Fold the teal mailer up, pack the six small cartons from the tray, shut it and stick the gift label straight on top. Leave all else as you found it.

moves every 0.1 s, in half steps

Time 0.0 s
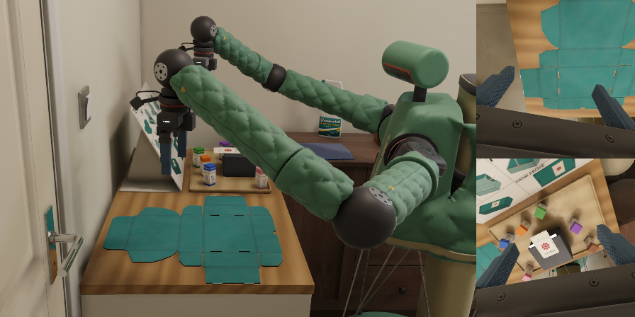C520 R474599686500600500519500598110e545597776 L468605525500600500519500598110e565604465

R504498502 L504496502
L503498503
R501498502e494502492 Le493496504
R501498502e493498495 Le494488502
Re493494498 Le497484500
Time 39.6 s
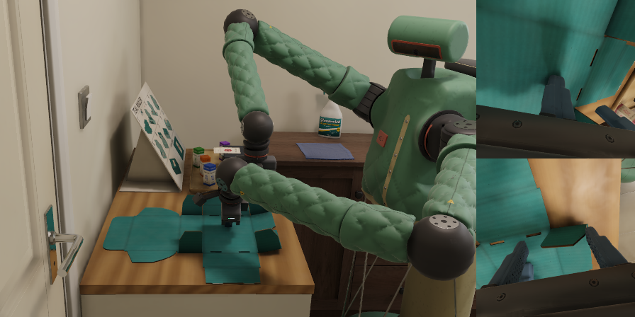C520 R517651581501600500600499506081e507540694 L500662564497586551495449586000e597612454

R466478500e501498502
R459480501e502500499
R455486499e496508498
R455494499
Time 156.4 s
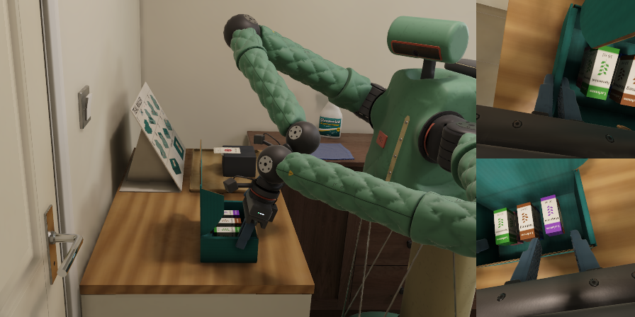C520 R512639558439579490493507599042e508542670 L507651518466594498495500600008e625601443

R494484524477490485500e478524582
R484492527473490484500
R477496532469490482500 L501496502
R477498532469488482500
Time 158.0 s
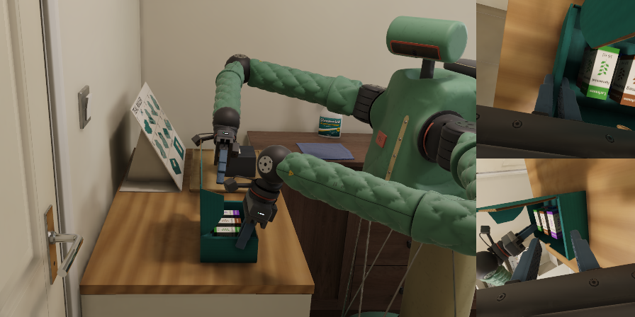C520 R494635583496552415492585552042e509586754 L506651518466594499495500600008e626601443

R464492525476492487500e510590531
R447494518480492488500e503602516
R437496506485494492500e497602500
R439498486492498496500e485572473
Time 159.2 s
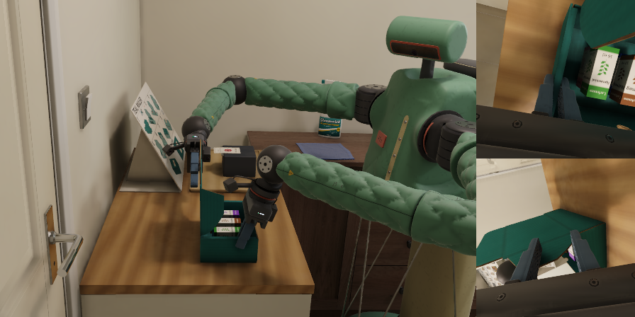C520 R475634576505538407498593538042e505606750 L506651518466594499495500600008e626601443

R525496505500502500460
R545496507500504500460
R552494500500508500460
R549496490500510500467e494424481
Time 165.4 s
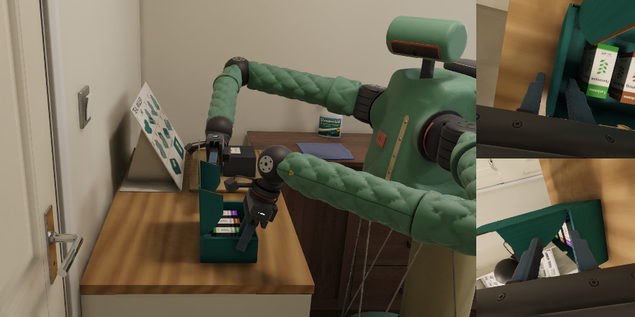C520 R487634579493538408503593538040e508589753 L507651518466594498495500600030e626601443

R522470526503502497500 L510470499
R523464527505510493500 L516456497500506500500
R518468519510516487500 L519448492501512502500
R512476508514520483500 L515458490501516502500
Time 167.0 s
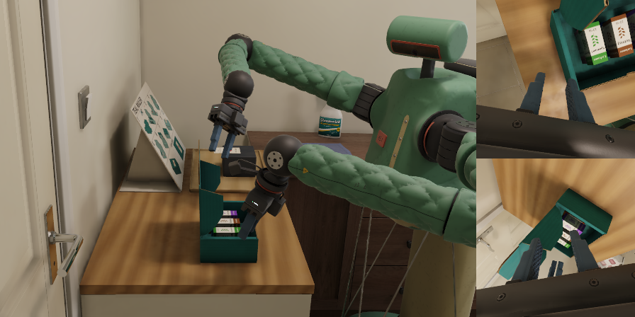C520 R491617583477578442569555546040e507565742 L509639509468593518545498589030e638600440

R497486500509514489500e495478470 L499496496501524502500
R497488500509514489500 L499496498500524503500
R496486501508514488500 L499496498500524503500
R494486500508514488500 L497496500500524500500e484498503
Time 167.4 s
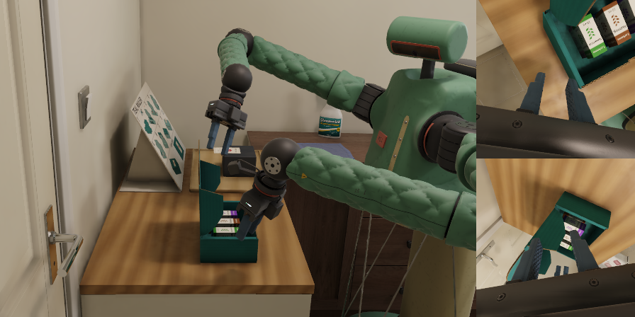C520 R490615583478584450578546542040e507559737 L509639508471592525561498579030e639601440

R494488500509512489500 L498496501500524500500
R490484498512516487500 L497496503501524502500
R483478496516522481500 L498500504501524502500
R482474494516526479500 L497498505501524502500
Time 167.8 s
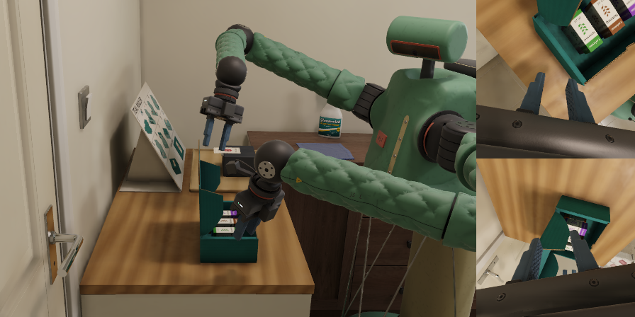C520 R488613582481589459586535537040e507555730 L508639508475592530573498568030e637601441

R482476494516526479500 L497498505501524502500
R482476494517526480500 L496500508500524500500
R481476493519526479500 L496500511500524500500
R482478491516522481500e494484440 L496500511501524502500
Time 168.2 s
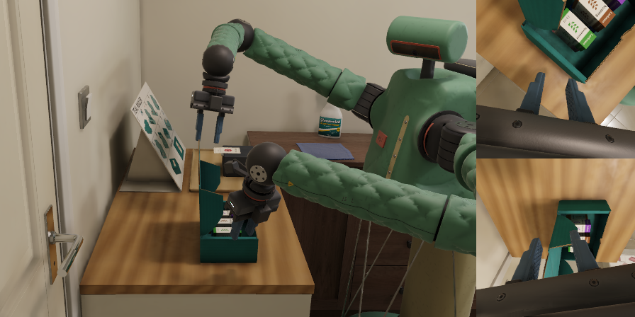C520 R483607580491597476597514520040e506550719 L507640509481592535586498552030e633602441

R485480489514520483500e494488440 L496502511501524502500
R491486474511518485500e490494430 L496500514500524503500
R494494455508516488500 L496500514500524503500
R498504436506510492500 L495502512501524502500
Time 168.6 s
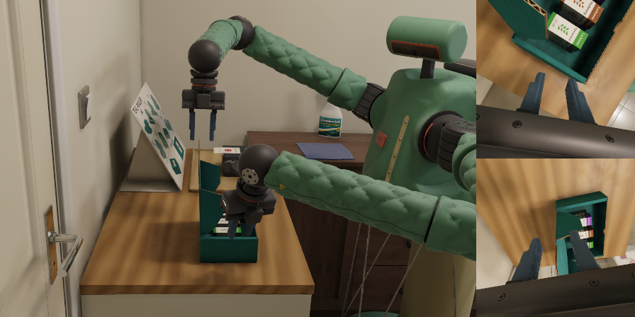C520 R480605573500599485600501507040e505546706 L506641512486591539594499535030e630603442

R504512424 L495502512500522500500e467502507
R507518418 L496502514500524500500e465500508
R507516418 L496500514501524502500
R506514430 L496500514501524502500
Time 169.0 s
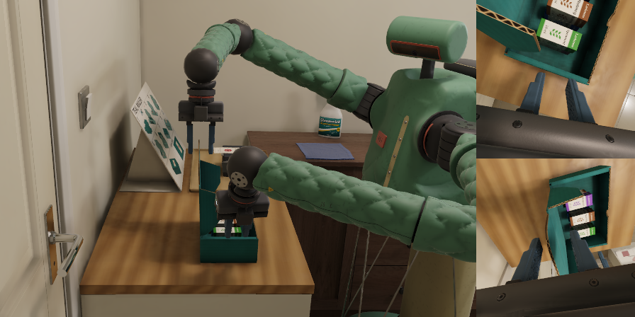C520 R481609555501599487600499505040e503548688 L504642514493591541598500518030e625603443

R504510446 L495500512501524502500
R503504469 L496500511500516500500
R502500490
hold
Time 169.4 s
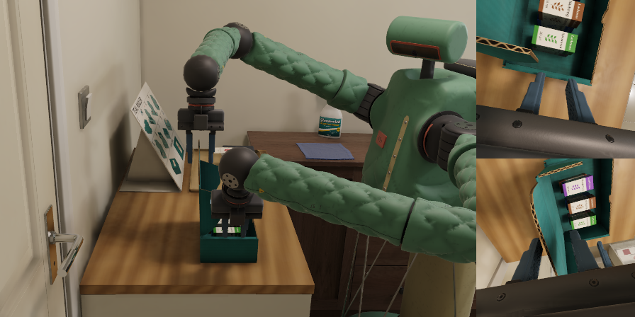C520 R481611547501599487600500505040e503550680 L503643515498591542600500506030e621603444

hold
hold
hold
hold
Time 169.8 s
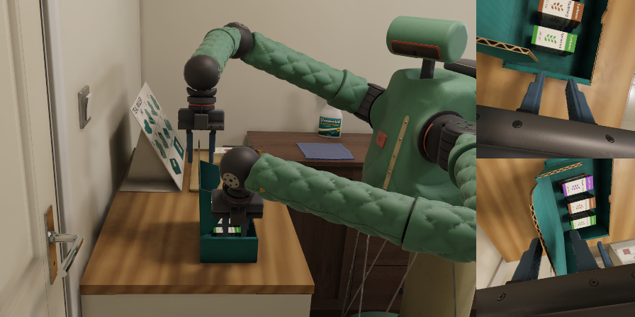C520 R481611547501599486600500505040e503550680 L503642515498591542600500506030e621603444

R500498503
R500496503
R500496503
hold
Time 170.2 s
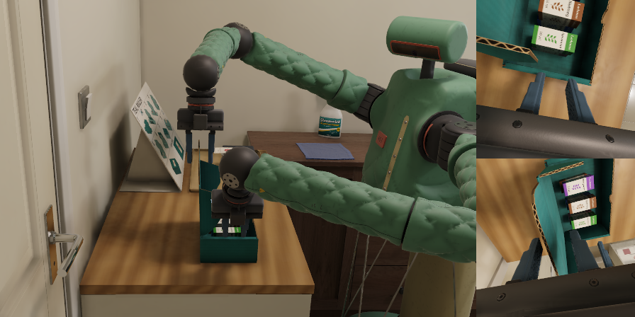C520 R481611547501599486600500505040e503550680 L503642515498591542600500506030e621603444

hold
R503496503500500500460 L501496502498502501540
L503496503498502501540
L503496503500500500540
L501496502500498500539
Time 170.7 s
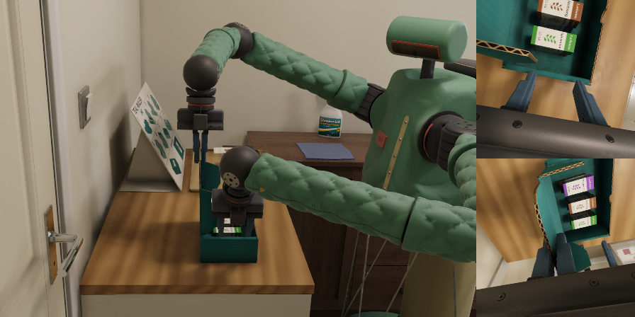C520 R481611547501599486600500505003e503550680 L503642515498591542600500505063e621603444

hold
hold
L501500504
R498498501 L500512503
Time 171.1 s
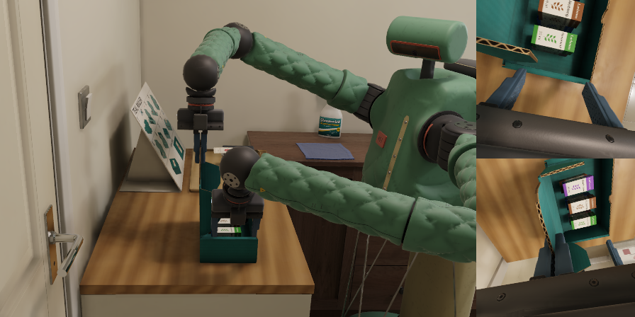C520 R481611547501599486600500505002e503550680 L503643515497591542600500506080e621603444

R498498501500500506500 L500522503
R498498501498500520500e508484488 L501522502
R497498503499500533500 L501516502
R497500503497500537500 L501514502
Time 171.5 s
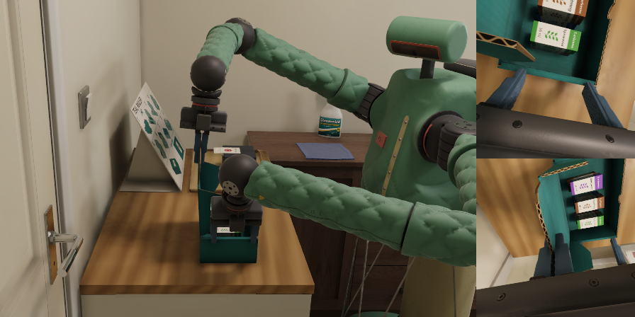C520 R480611547489598486599512506002e505545680 L503647515497591542600500506080e621605444

R494500502498500538500 L501520502
R491500502497500539500
R493502501498500538500 L503520500
R493502501498500538500
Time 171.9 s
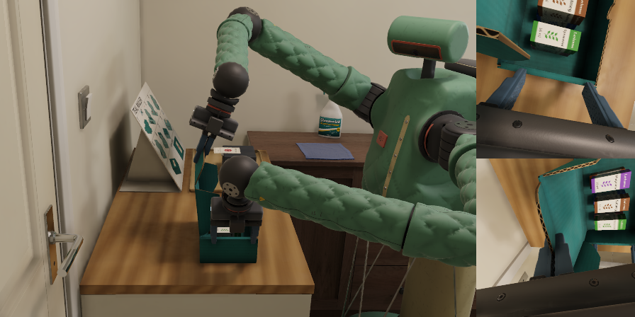C520 R479611547466593484593535505002e510537680 L503647515497590543600500506080e621606444

R493502501498500541500
R491502502498500538500e524468472
R491502502498500538500e523472468
R494504502498500538500
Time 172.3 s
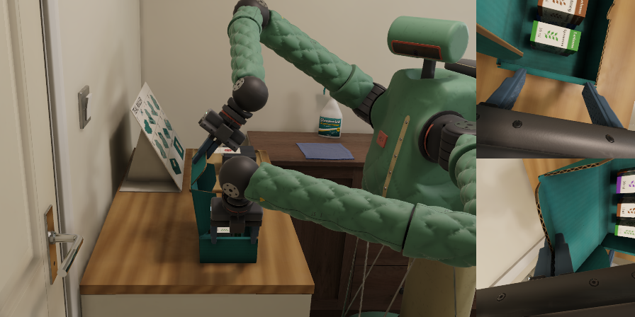C520 R478612547441579482580560505002e515528677 L503647515497590544600500506080e621606444

R494504502498500538500
R491504502500502537500
R491506502498502535500
R491506502500502537500
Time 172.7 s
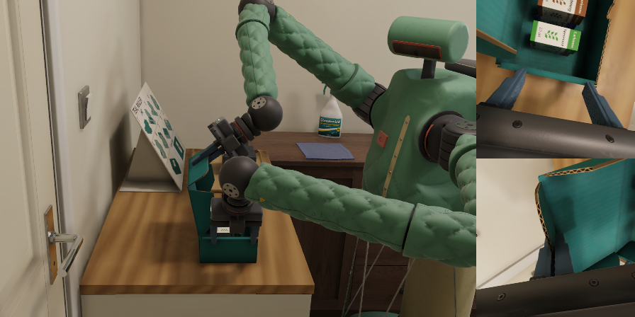C520 R477613547419556480556583503002e519525670 L503647515497590544600500506080e621606444

R493506504500502537500
R490506503498502535500e509506445
R490508503500502534500
R490508503498504535500
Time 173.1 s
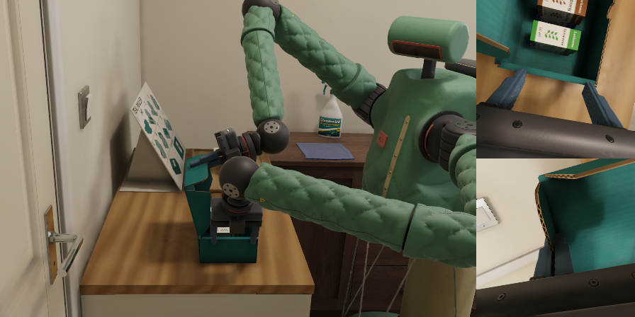C520 R475614546407531479531595502002e522524661 L503647515497590544600500506080e621606444

R490508503498504535500
R491508505500504534500
R493508504499504530500
R495504504500504516500
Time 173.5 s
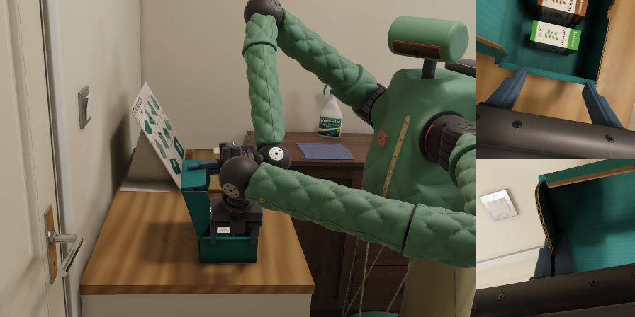C520 R473616546402505479505600500002e523527651 L503647515497590543600500506080e621606444

hold
hold
R501498502500500500500
hold
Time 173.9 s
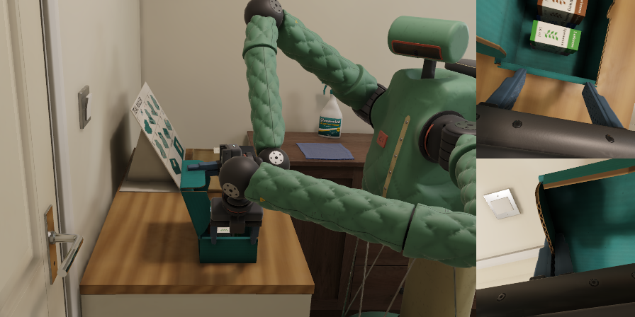C520 R473616546402503479503600500002e523527650 L503647515497590543600500506080e621606444

hold
R500498503
R501498502 L503520503497502500500
hold
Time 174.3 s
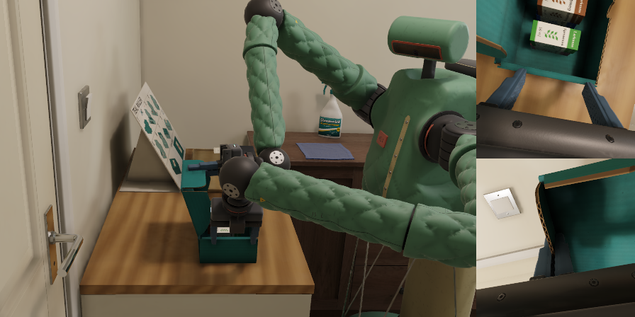C520 R474616546402503479503600500002e523527650 L503647515497590544600500506080e621606444

hold
hold
R500498503500500500540
R500498503500500500540
R498498501500500500540
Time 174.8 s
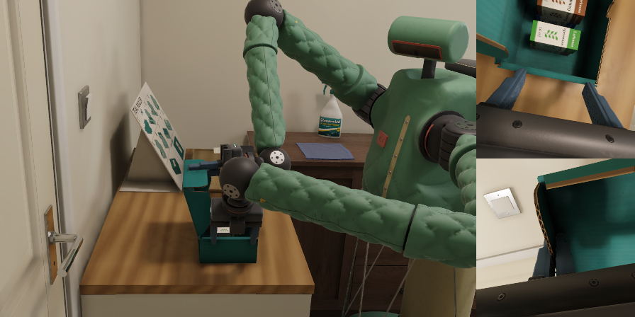C520 R474616546402503479503600500015e523527650 L503647515497590544600500506080e621606444

R498500501500500500535
R500500503
hold
hold
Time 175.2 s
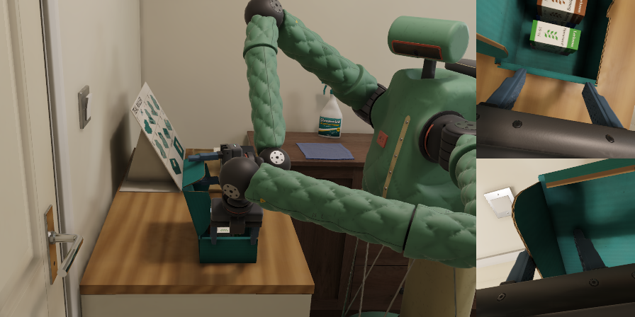C520 R474615546402503478503600500050e523527650 L503647515497590544600501506080e621606444

R529496507499506490500
R570490512502508477500
R590480510504506471500e511476517
R587472507503504469500e512474521
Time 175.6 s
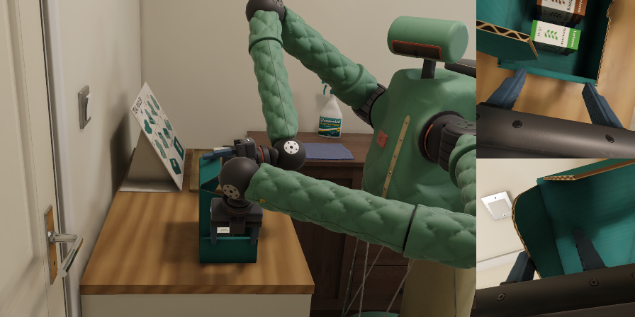C520 R486614547403517482517599501050e525523653 L503647515497590544600501506080e621606444

R564464504503504466500
R535454504503506463500 L502518506
R514446504503506463500
R508444504505504462500
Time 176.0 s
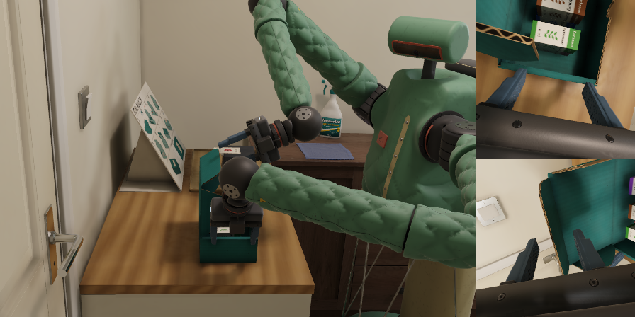C520 R495605548410541486541591503050e526518663 L503647515497590544600501506080e621606444

R503448503505504462500
R494452502505504462500
R480464501505504462500
R466478500506504464500e475530514
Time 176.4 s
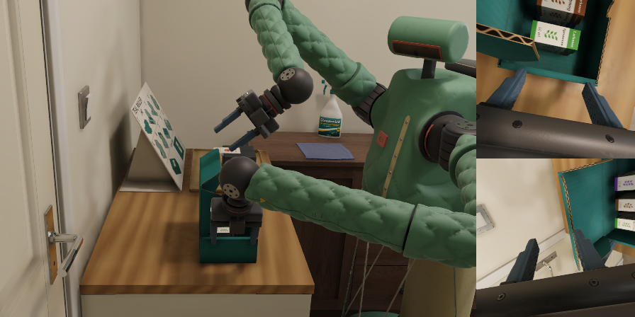C520 R493595548425565491565576504050e523518672 L503647515497590544600501506080e621606444

R455488499506504464500e470538505
R449492499505504462500e466544500
R448508500504504465500e462554493
R450530500504502471500
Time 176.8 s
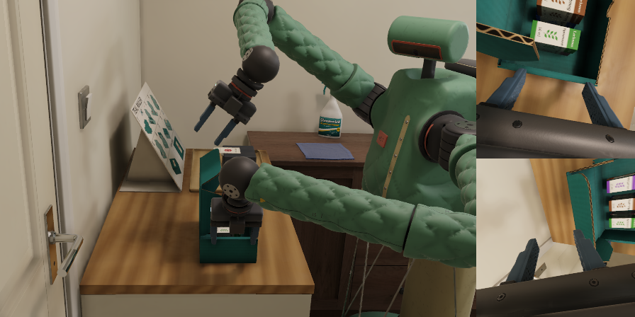C520 R483595547446584496584555505050e517526674 L503647515497590544600501506080e621606444

R477544501503502476500
R514544504501500483500
R546536505499500490500
R562530505
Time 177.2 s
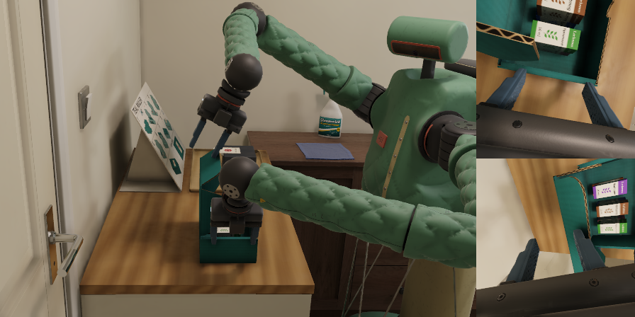C520 R484604547458591498590542505050e512534674 L503647515497590544600501506080e622606444

R568530506
R565534505e501502483
R559540505
R556546505
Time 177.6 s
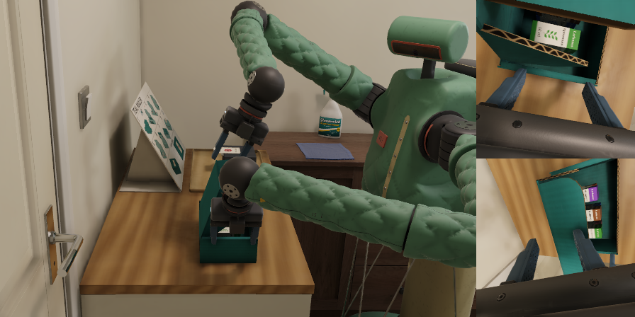C520 R497612548458591498590543505049e513532672 L503647515497590544600501506080e621606444

R548554504
R537558503500500497500
R524556503501500489500
R510550502502500480500
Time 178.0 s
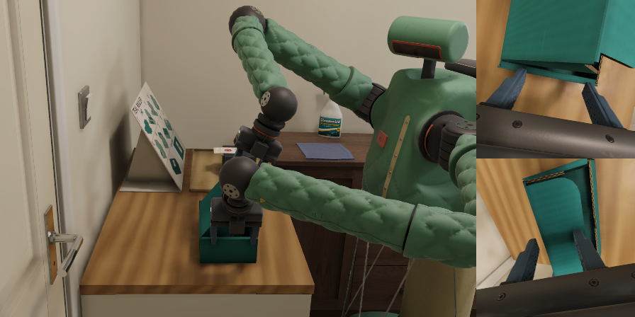C520 R506624548461592498592539505050e511537670 L503647515497590544600501506080e621606444

R497544503501500476500
R487540503501500476500
R484536503500500482500
R484532503501500489500e484538493
